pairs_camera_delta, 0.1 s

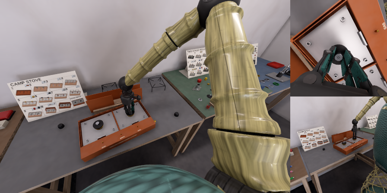R -111 96 768, 0 73 68, -37 63 -68, 28. Base. Head -18 43. Camera 691, 0 -74 -68

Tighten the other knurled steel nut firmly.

position x=+0 y=+0 z=+0 rotation rx=+0.0 ry=+0.0 rz=+0.1 | base forward=+0 left=+0 turn_left=+0.0
